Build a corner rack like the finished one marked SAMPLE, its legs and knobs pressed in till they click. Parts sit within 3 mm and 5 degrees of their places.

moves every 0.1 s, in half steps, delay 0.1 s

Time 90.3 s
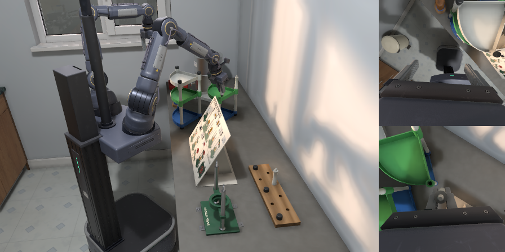C529 R539671654527593524568500426017e469571602 L438624696500600500572500430110e365564666

R489512550502486500500
R494504524
hold
R498498500
hold
hold
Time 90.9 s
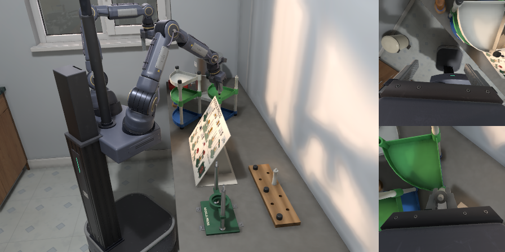C529 R537673664525593527573500432017e471575608 L438624696500600500572500430110e365564666

hold
R500498496
hold
R500500496
hold
hold
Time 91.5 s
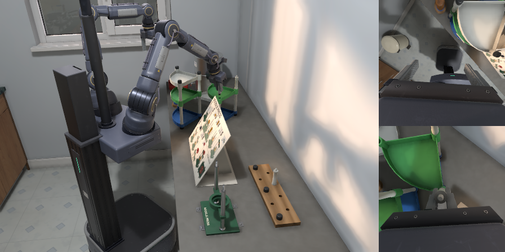C529 R537674663525593527573500432017e471575608 L438624696500600500572500430110e365564666

hold
R498512498
R498528496
R498532496
R500528496
R498526496
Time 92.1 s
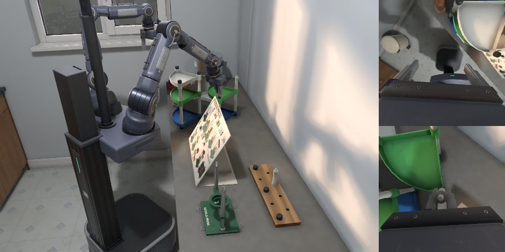C529 R537678663525593527573500432017e473576609 L438624696500600500572500430110e365564666

R498526498
R498524498498500502500
R498532498
R498536498
R498540498
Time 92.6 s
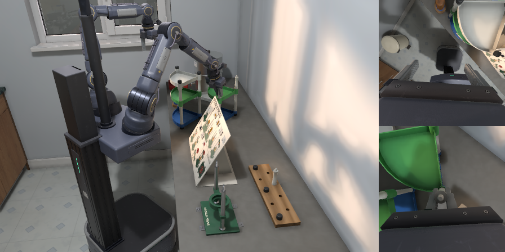C529 R538681663525593527573500432017e474578610 L437624696500600500571500430110e365563667

hold
R498538496
R498522496
R498508496
R498500498e494500506
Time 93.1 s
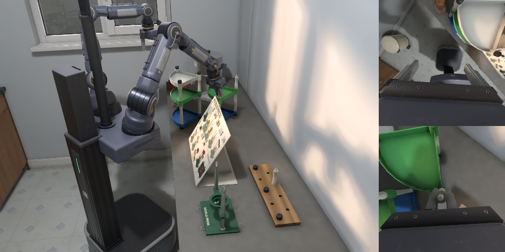C529 R538681663526593528573500432017e474578610 L437624696500600500572500430110e365564667

R496494498e494500506
R496492498e496500504
hold
hold
hold
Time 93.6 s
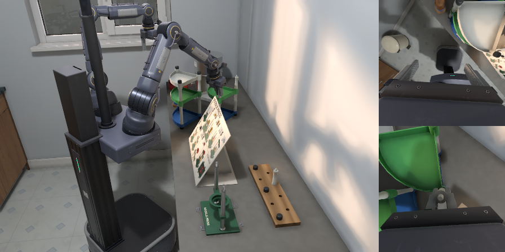C529 R538680663525593527573500432017e473577611 L438624696500600500572500430110e365564666

hold
R498502498
R498506498500500500519
hold
hold
hold
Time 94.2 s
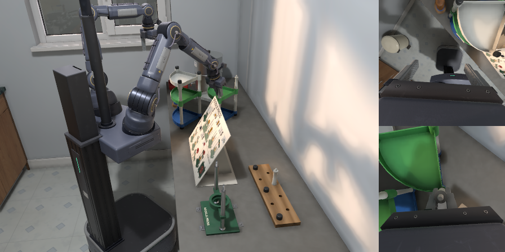C529 R537681663525593527573500432018e473577611 L438624696500600500572500430110e365564666

hold
hold
hold
hold
R492472490
R484442480
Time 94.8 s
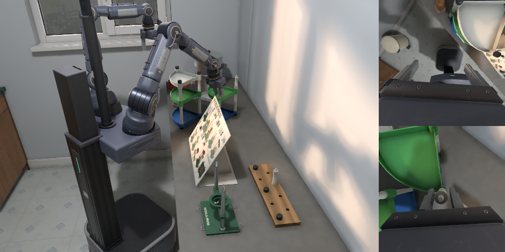C529 R537681663524593526573500432036e473578611 L438624696500600500572500430110e365564666

R478420470
R480420464500500500506
R491440452502502500500
R507464440502504498500
R519480420502504498500
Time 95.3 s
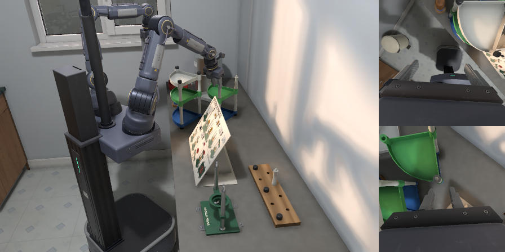C529 R534663653525593527573501431036e466568599 L437624696500600500572500430110e365564666

R525482400502504498500
R527486392502504498500
R529490388502504498500e505486430
R529494390502502498500
R529496392502500496500
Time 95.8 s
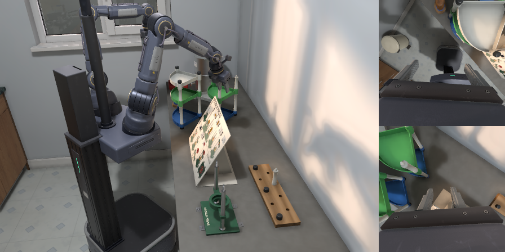C529 R541660627528592528570501429042e467564580 L438624696500600500572500430110e365564666

R529500390502502496500
R529502390502502498500
R531506392502500498500
R531508394502500496500
R531510394502502496500
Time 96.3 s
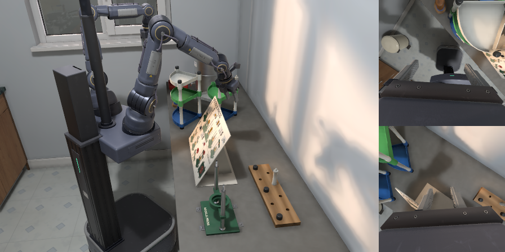C529 R549661599530590531570501429042e469564564 L438624696500600500572500430110e365563667

R531512392
R531516394502500498500
R531518398504500496500
R531520398
R531524394502502496500e554526507
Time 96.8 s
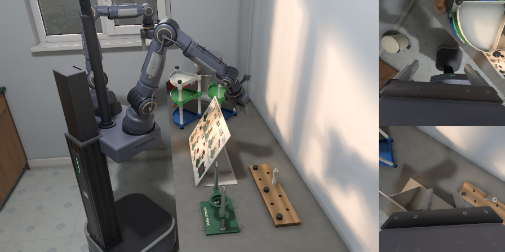C529 R558665571533588533569501428042e474566560 L438624696500600500572500430110e365563667

R533530396502502496500
R533534400502502496500
R533538400504502494500
R531542402504502494500
R531548406504504496500
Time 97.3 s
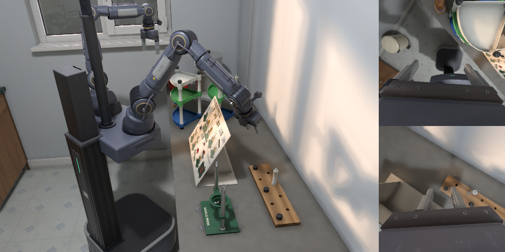C529 R567674544537586535568501427042e491576559 L438624696500600500572500430110e365563667

R531554410504506496500
R531562416504506494500
R531570420504506494500
R529574432504508494500e545582459
R525578444504510494500
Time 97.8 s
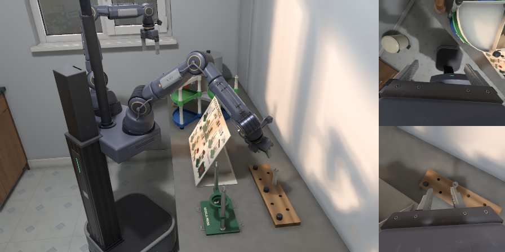C529 R576691521541583537565501424042e507595548 L438624696500600500572500430110e365563667

R519568460502508494500
R514548474500506494500
R506524488500504496500
R500508496
hold
